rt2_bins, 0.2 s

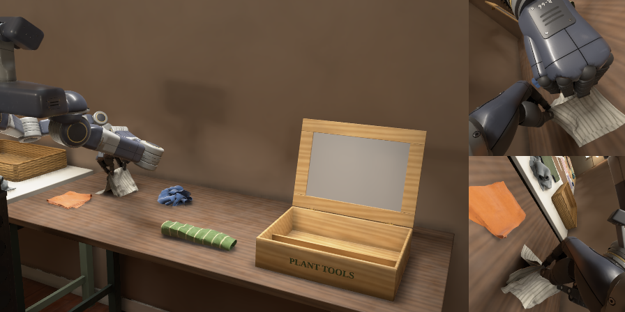R 550 59 924, 39 1 -92, -1 100 1, 0, tips 13 37 125, 16 52 126, 7 45 63, -10 42 56, -22 41 51. L 639 59 925, 17 0 -99, -1 100 0, 0, tips 15 -40 125, 16 -53 126, 7 -45 63, -10 -43 56, -22 -42 51. Base. Camera -999 -1355 1538, 86 45 -25, 47 -88 2

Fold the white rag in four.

0 123 124 140 128 128 128 255 128 128 128 128 128 128 128 128 128 128 128 128 128 128 128 123 124 140 129 126 128 254 128 128 128 128 128 128 128 128 128 128 128 128 128 128 128 128 128 128
